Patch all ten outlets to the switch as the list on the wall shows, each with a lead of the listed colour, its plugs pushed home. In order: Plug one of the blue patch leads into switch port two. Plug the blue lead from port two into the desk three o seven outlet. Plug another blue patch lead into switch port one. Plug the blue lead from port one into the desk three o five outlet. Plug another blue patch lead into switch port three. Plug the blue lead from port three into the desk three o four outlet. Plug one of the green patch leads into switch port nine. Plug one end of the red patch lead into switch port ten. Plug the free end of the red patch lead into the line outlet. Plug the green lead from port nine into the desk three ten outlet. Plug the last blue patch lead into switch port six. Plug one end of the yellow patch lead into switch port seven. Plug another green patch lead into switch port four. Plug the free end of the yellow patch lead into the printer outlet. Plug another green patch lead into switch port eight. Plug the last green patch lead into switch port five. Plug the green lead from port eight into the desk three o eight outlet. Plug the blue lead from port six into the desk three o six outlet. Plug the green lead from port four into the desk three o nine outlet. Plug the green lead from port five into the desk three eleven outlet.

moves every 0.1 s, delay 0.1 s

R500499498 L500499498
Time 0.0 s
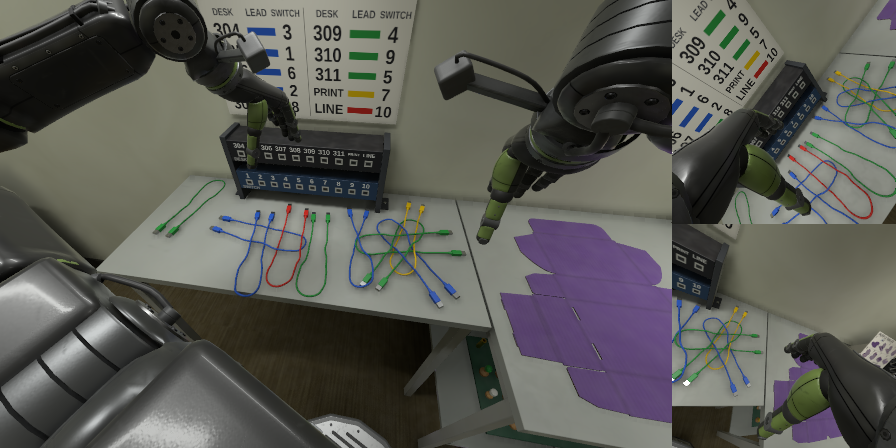C545 R553558315500600500552500585096t515488623i521606624m504606625r487607622l472604602e604528255 L469557355499600500448500414096t515512623i521394624m504394625r487393622l472396602e392533302 E532545

E490499
E464497
L501498499 E432494
R501499499 E406492
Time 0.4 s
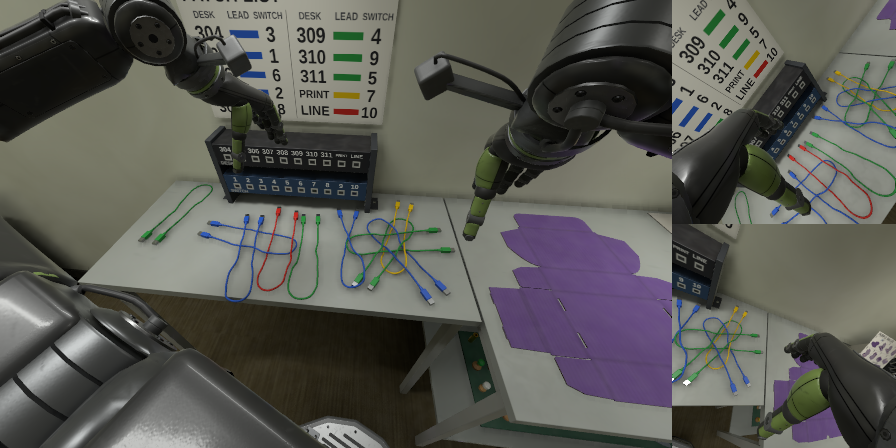C544 R537558322500600500536500593096t515488623i521606624m504606625r487607622l472604602e598528273 L447557347499600500464500407096t515512623i521394624m504394625r487393622l472396602e380534281 E522544

E398491
E410492
E441494
hold
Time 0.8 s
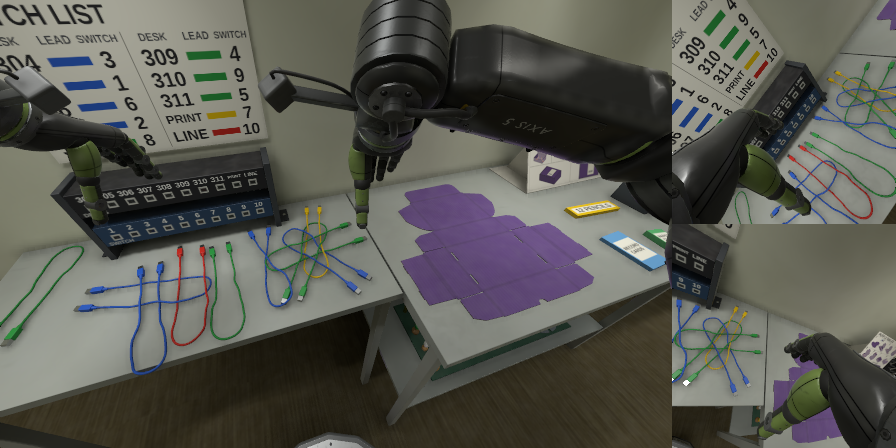C542 R503559329500600500503500600096t515488623i521606624m504606625r487607622l472604602e577529303 L410558323499600500498500400096t515512623i521394624m504394625r487393622l472396602e370534238 E502542

hold
hold
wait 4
Li499500500m500505500r500501500
Li497500500m500529496r500518501l500505503
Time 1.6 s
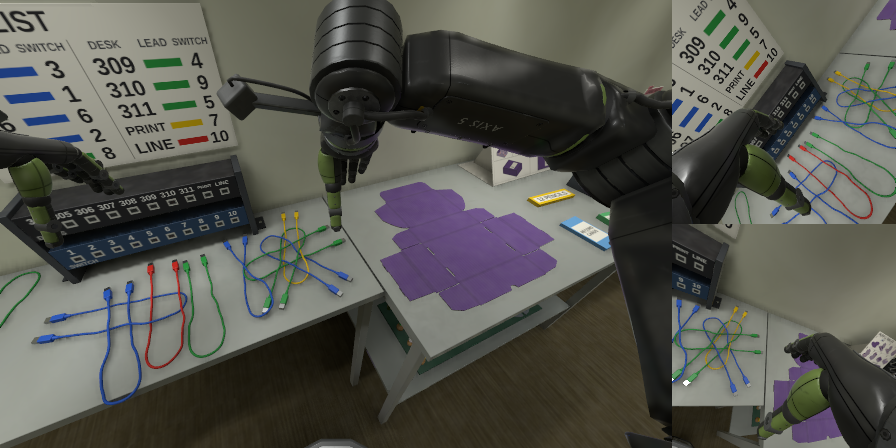C542 R499559329500600500499500600096t515488623i521606624m504606625r487607622l472604602e574529306 L406558319499600500502500400096t515512623i521394624m504394625r487393622l472396602e369534233 E500542

Li495500500m501554477r501547490l503533506
Li495500500m502554460r502563461l507560489
Lm502533455r502546449l507559460
Lm501511470r501520456l503532454
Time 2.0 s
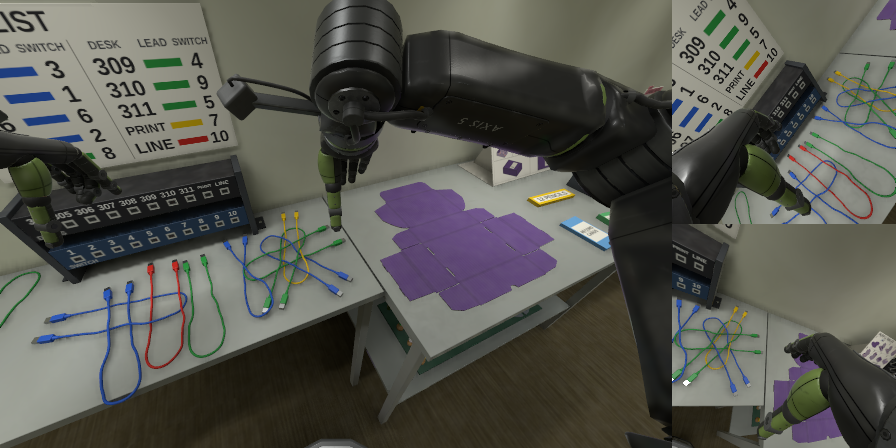C542 R499559329500600500499500600096t515488623i521606624m504606625r487607622l472604602e574529306 L406558319499600500502500400074t515512623i516395624m505451596r489451600l477443603e369534233 E500542

Ll501507471
Lm500501496r501501493l501498488
Lr501500498
Lr501500499l500499497
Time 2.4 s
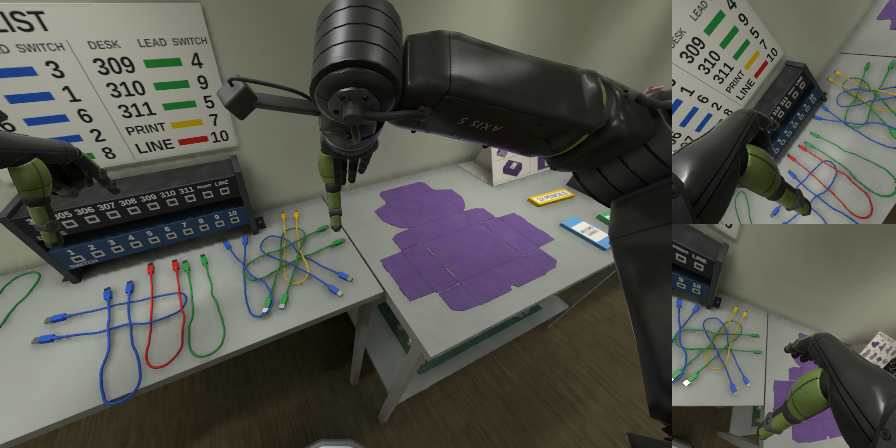C542 R499559329500600500499500600096t515488623i521606624m504606625r487607622l472604602e574529306 L406558319499600500502500400072t515512623i515395624m506456575r490460567l479461562e369534233 E500542

Lr500500499l500500498
Ll500500499
Ri499500500m500493500r500499500
Ri497500500m500467494r500480501l501492504
Ri495500500m501444473r501448487l503463506
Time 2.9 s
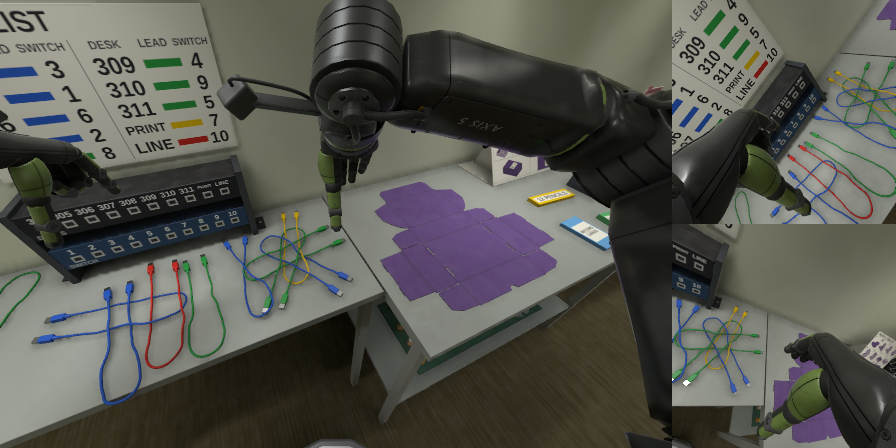C542 R499559329500600500499500600096t515488623i520606624m504596625r487602622l472603603e574529306 L406558319499600500502500400072t515512623i515395624m506457574r490460566l479461560e369534233 E500542

Ri495500500m502448456r502437457l507439486
Rm501470460r502456447l507444457
Rr502484459l505472452
Rr501498486l501496470
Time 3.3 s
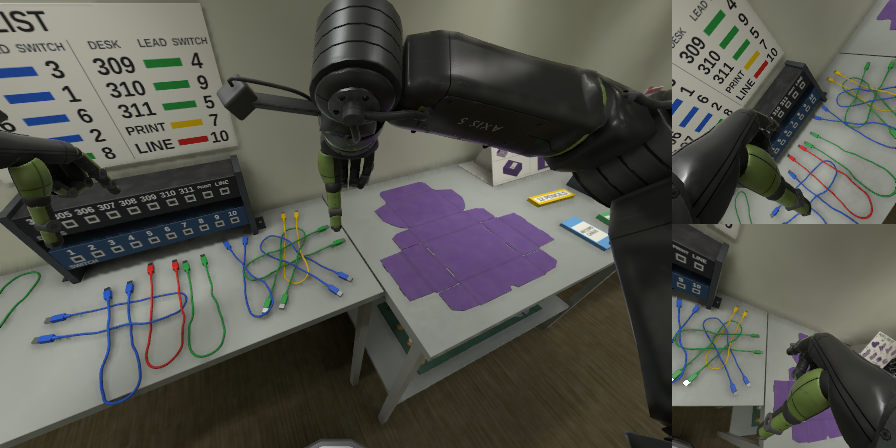C542 R499559329500600500499500600072t515488623i515605624m506544580r490540572l480537570e574529306 L406558319499600500502500400072t515512623i515395624m506457574r490460566l479461560e369534233 E500542

Rm501499494r500500498l500501493
Rr500500498l500500498
Rm500500496r500501496l500500498
Rl500500498
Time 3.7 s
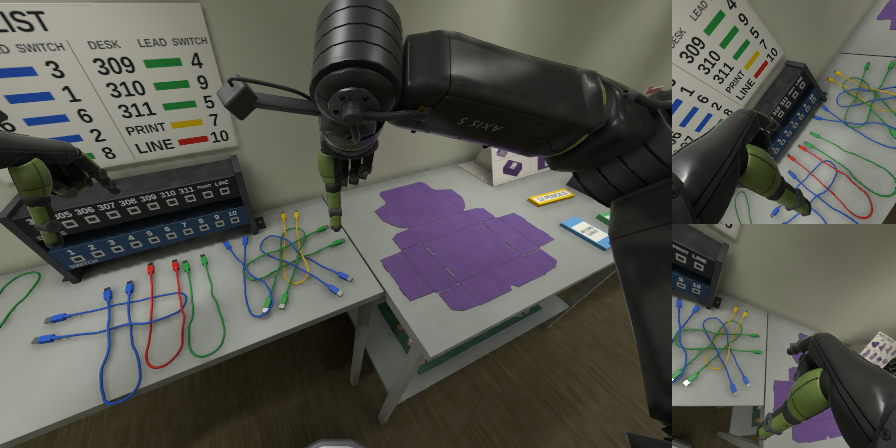C542 R499559329500600500499500600072t515488623i515605624m506543575r490540568l479539561e574529306 L406558319499600500502500400072t515512623i515395624m506457574r490460566l479461560e369534233 E500542

Rt500508502i500486502r500500498 Lt500492502i500514502
R501497499t500512502i500483502e500495498 L501497499t500488502i500517502
R501496499t500512501i500484501e500492497 L501496499t500488501i500516501
Rt500511500i500489500 Lt500489500i500511500
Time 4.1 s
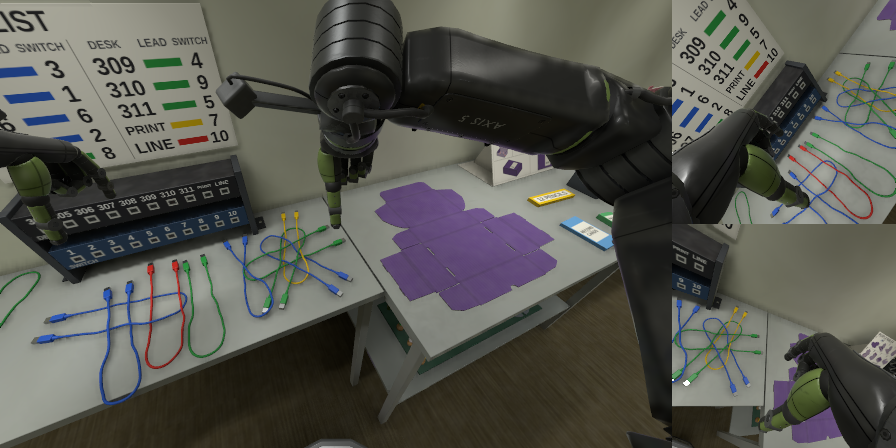C542 R499558329500600500499500600053t515498625i515589626m506543574r490540566l479539560e574527305 L406557319499600500502500400053t515502625i515411626m506457574r490460566l479461560e369534233 E500542

Rt500509500i500489500 Lt500491500i500511500
Rt500511500i500489500 Lt500489500i500511500
Rt500511500i500489500 Lt500489500i500511500
Rt500509500i500488500 Lt500491500i500512500
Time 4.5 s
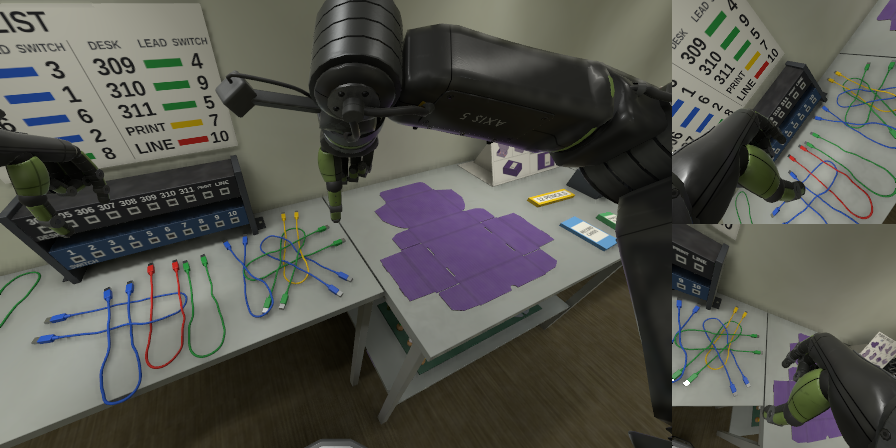C542 R499558329500600500499500600034t515511625i515577626m506543574r490540566l479539560e574527305 L406557319499600500502500400034t515489625i515423626m506457574r490460566l479461560e369534233 E500542

Rt500509500i500494500 Lt500491500i500506500
R502498498t500509500i500494500 L502498498t500491500i500505500
R502498497t500510500 L502497497t500490500
Rt500505499i500490498l500500499 Lt500495499i500510498m500500499r500500499
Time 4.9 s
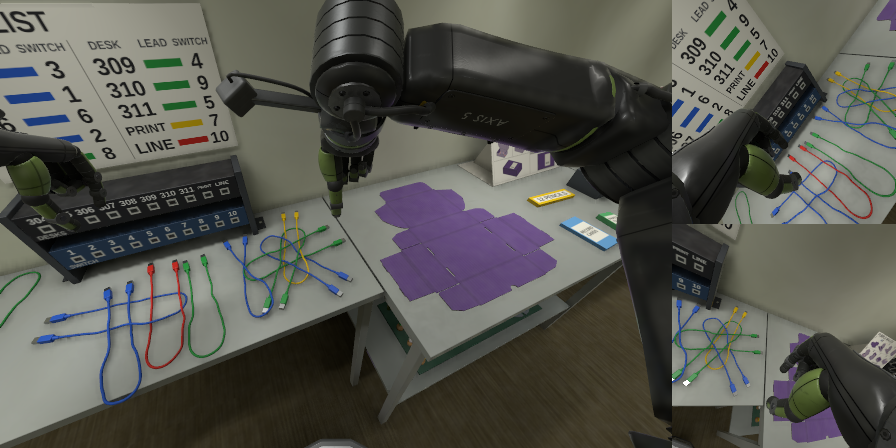C542 R499558329500600500499500600020t515521625i515569626m506543574r490540566l479539560e574527305 L407557319499600500502500400020t515479625i515431626m506457574r490460566l479461560e369534233 E500542

Rt502521494i503476492m500500497r500500497l500500498 Lt501479494i503525492m500500497r500500498l500500498
Rt500502500i500501500m500500501r500500501l500501500 Lt500492498i500507498m500499500r500500499l500500499
Ri499508502m500500501r500500501l500500501 Lt499501501i499492502r500500501l500500501
Lt499509503m500500502l500500501 B499503504
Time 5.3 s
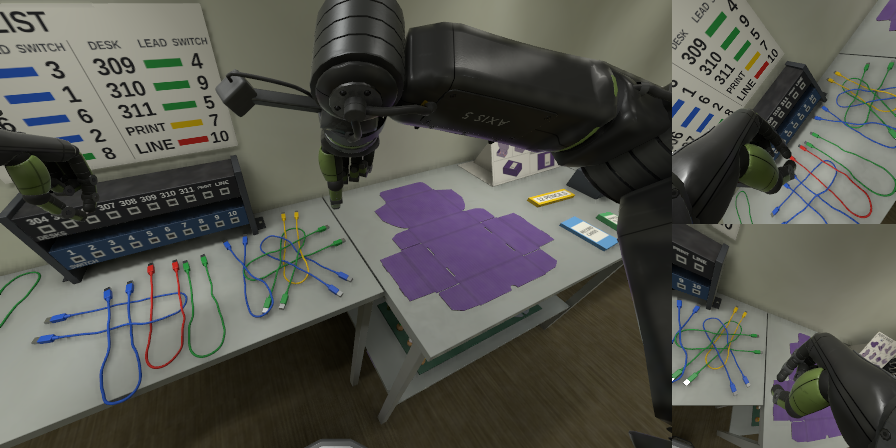C542 R499558329500600500499500600011t515528624i516565625m506543574r490540566l479539560e574527305 L407557319499600500502500400008t515470623i516438624m506456574r490460566l478461559e369534233 E500542

B495512516
B491524531
B486535544
B482543555
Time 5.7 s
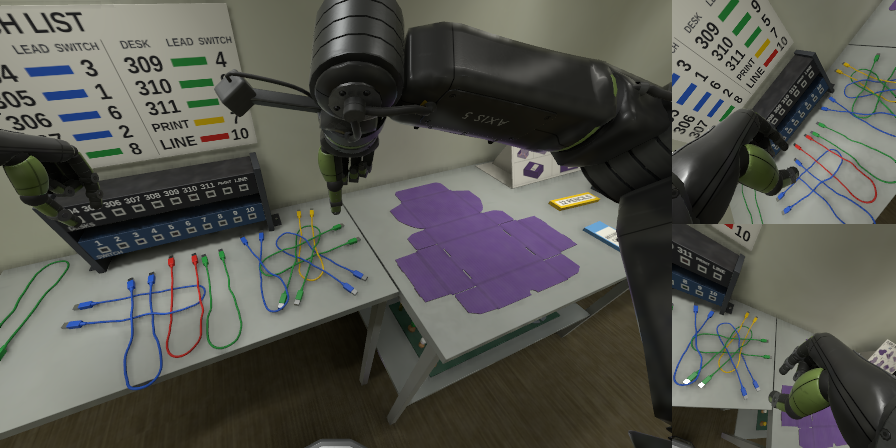C542 R498558328500600499499501600015t515526625i515567626m506543574r490540566l478539560e577527303 L406557318499600500502500400015t515474625i515433626m506457574r490460566l478461560e370535235 E500542

B480548563
L500499498 B479550565
B479549564
B481545559
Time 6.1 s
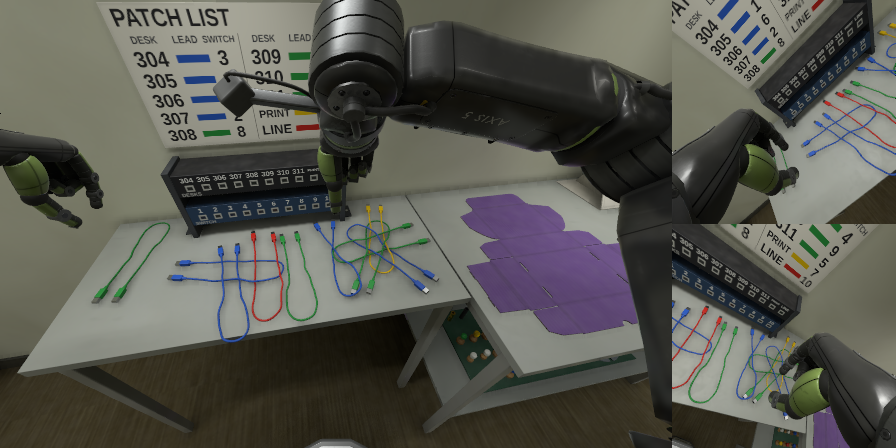C542 R499558328500600500499500600015t515525625i515567626m506543574r490540566l478539560e575527304 L407557318500600500502500400015t515474625i515433626m506457574r490460566l478461560e370534232 E500542

B484539552
B487530540
B492520526
B497509511
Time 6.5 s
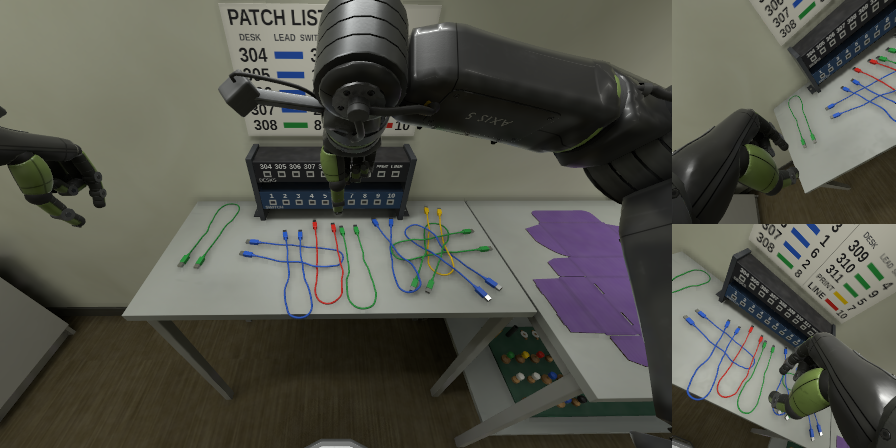C542 R500558329501600500499500600015t515525625i515567626m506543574r490540566l478539560e578527305 L408557319500600500502500400015t515474625i515433626m506457574r490460566l478461560e372533234 E500542

hold
R504500502
hold
hold
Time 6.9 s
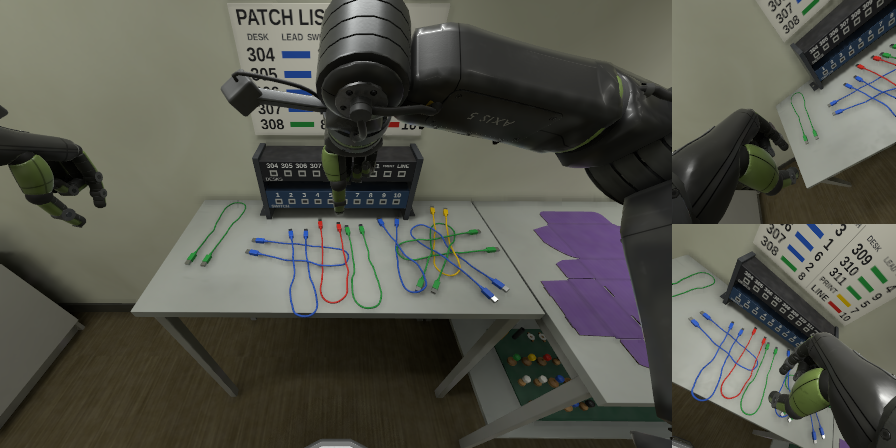C542 R499558329500600499499501600015t515525625i515567626m506543574r490540566l478539560e574527304 L407557319499600500502500400015t515474625i515433626m506457574r490460566l478461560e369533232 E500542

hold
hold
hold
hold
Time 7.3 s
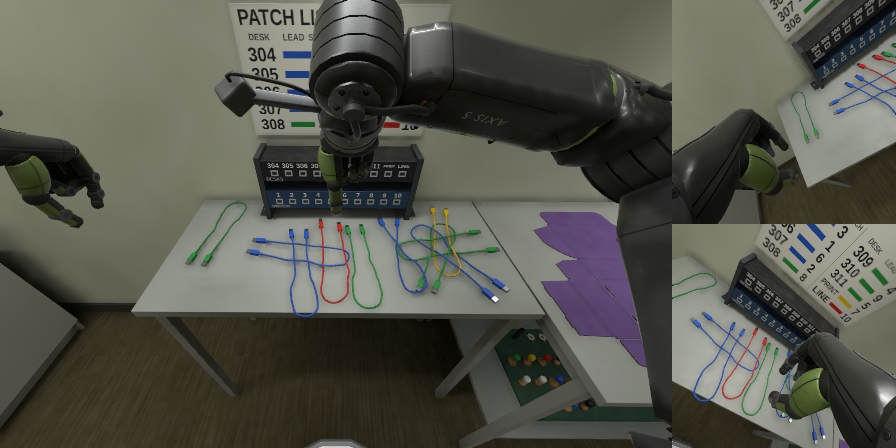C542 R499558329500600500499500600015t515525625i515567626m506543574r490540566l478539560e575527305 L407557319499600500502500400015t515474625i515433626m506457574r490460566l478461560e370534233 E500542

hold
hold
L498499499
L495500501501501500500
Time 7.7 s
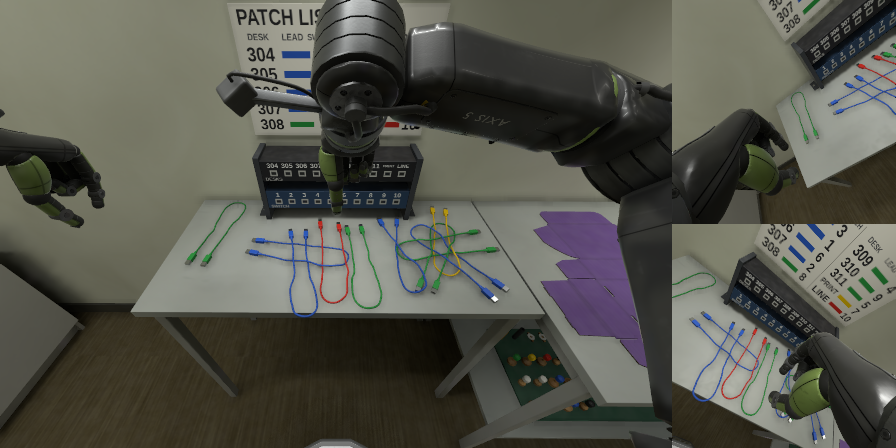C542 R499558329500600500499500600015t515525625i515567626m506543574r490540566l478539560e574527305 L406557319499600500501500400015t515474625i515433626m506457574r490460566l478461560e369534233 E500542

L490502504503502500500e497512498
L484505507504503501500e495518496
L480509510505505501500e495524499
L479513513506507501500e495530502
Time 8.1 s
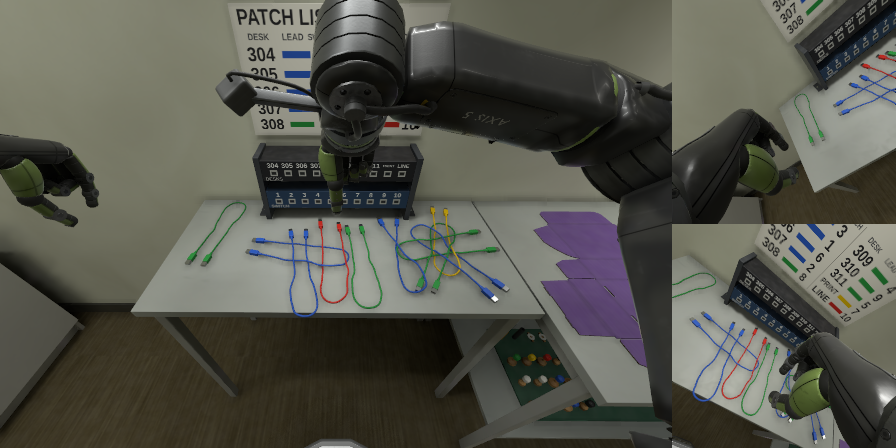C542 R499558329500600500499500600015t515525625i515567626m506543574r490540566l478539560e574527305 L399560322499600505497505400015t515474625i515433626m506457574r490460566l478461560e367541232 E500542

L479517517506508503500e495535504
L481521521507510504500e497539511
L487526526507512506500e499542517
L495527532508515508500
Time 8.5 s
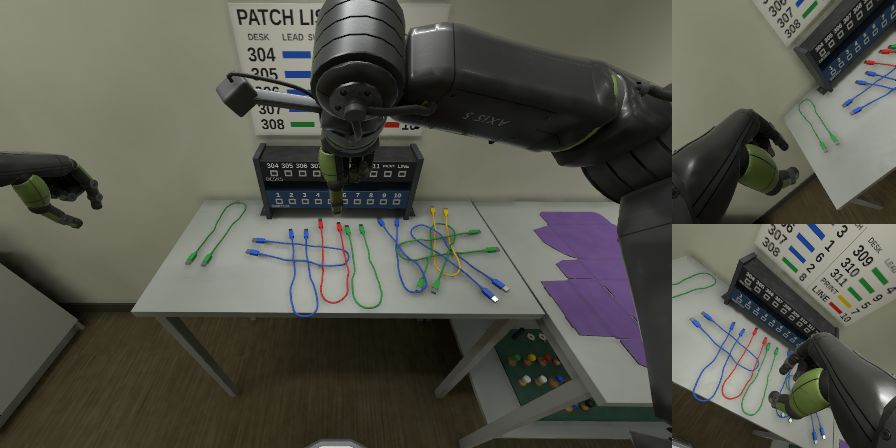C542 R499558329500600500499500600015t515525625i515567626m506543574r490540566l478539560e575527305 L390570332495599515481514403015t515474625i515433626m506457574r490460566l478461560e367558236 E500542

L505526538509517510500e507537530
L514527540508518512500e510532533
L524523542509520515500e513525537
L531517543509521517500e516519540
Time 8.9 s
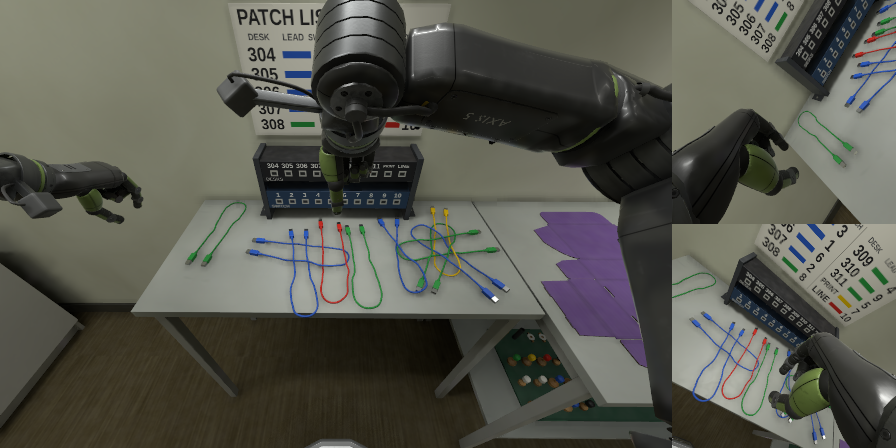C542 R499558329500600500499500600015t515525625i515567626m506543574r490540566l478539560e575527304 L394582350484594529452519414015t515474625i515433626m506457574r490460566l478461560e371572251 E500542

L537511542510521517500e518513540
L540505539510520518500e519508538
L540500534510519518500e519503535
L538497529509517517500e518499531
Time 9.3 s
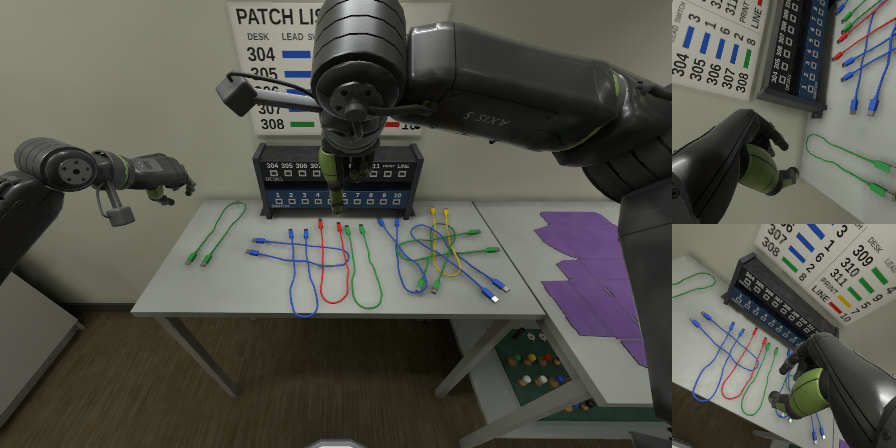C542 R499558328500600500499500600015t515525625i515567626m506543574r490540566l478539560e574527304 L409586369472583548424511436015t515474625i515433626m506457574r490460566l478461560e379576269 E500542

L532495523508514515500e515497524
L526494516507511512500e512497518
L519494510505507508500e509497513
L511496505503504504500
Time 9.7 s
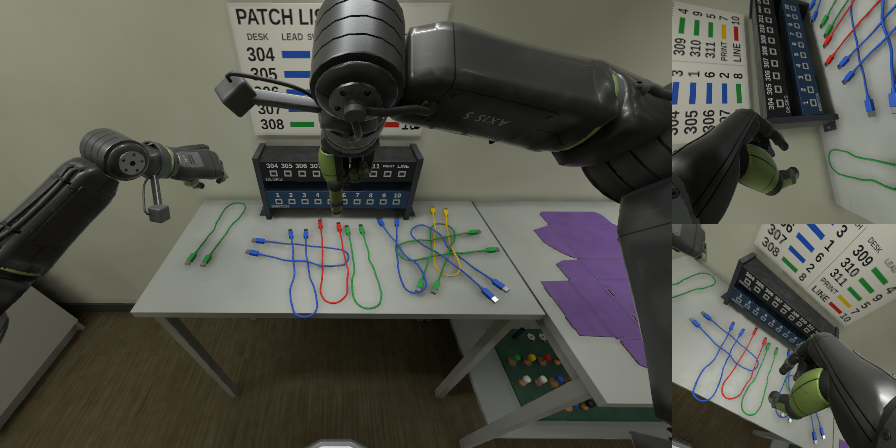C542 R499558328500600500499500600015t515525625i515567626m506543574r490540566l478539560e574527304 L420584379466572560413501450015t515474625i515433626m506457574r490460566l478461560e384575278 E500542

hold
hold
hold
hold
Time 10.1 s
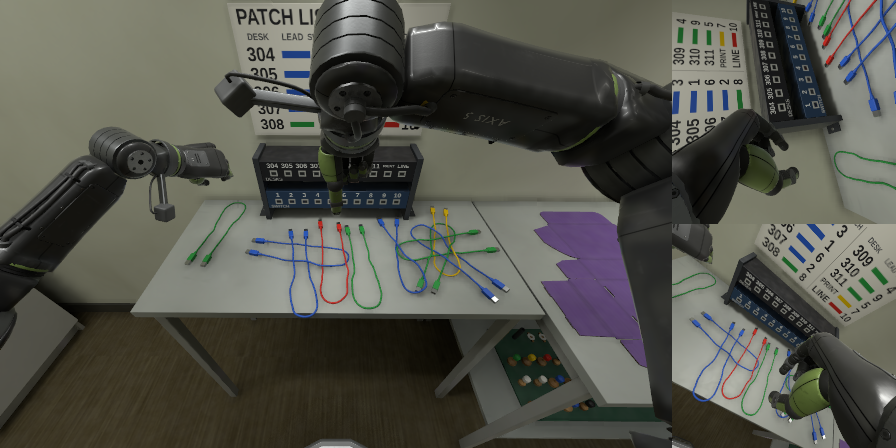C542 R499558328500600500499500600015t515525625i515567626m506543574r490540566l478539560e574527304 L421583379466571562412500452015t515474625i515433626m506457574r490460566l478461560e385575278 E500542

hold
R500500498499500501500 L501499499500500501500
R498502497498499503500
R494504494496499505500e501503501
R491506492493499507500e503502500
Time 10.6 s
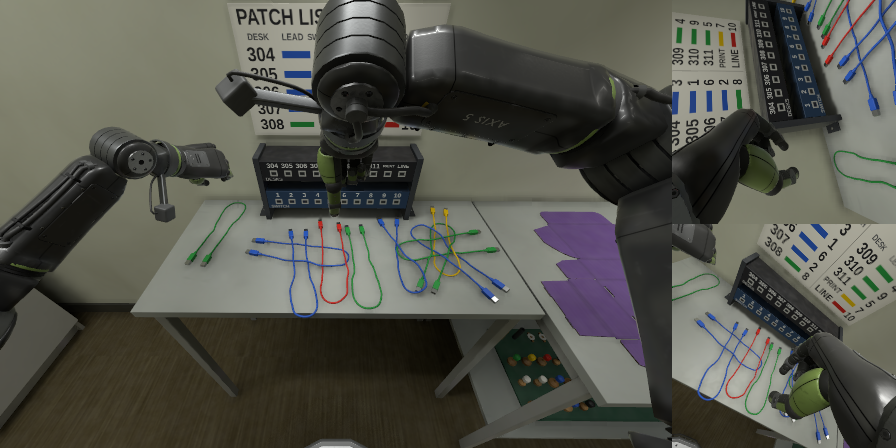C542 R497560327496600496498504600015t515525625i515567626m506543574r490540566l478539560e575528304 L421583379466571562412500452015t515474625i515433626m506457574r490460566l478461560e385575278 E500542

R488507489491498510500e504506501 L501498499
R485507486489498513500e505509502
R482507483486499516500e505510502
R480506480483499518500e506511502
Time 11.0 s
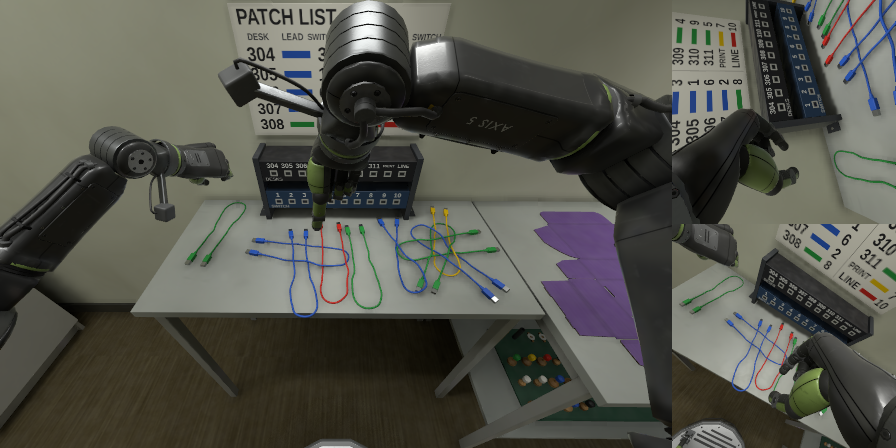C542 R488563320475594475492523597015t515525625i515567626m506543574r490540566l478539560e576531305 L421583379466571562412500452015t515474625i515433626m506457574r490460566l478461560e385574278 E500542

R478502477481500520500e508511501
R476497475478501522500e508513501
R475491474475503524500e507516502
R475484476472505526500e510516501
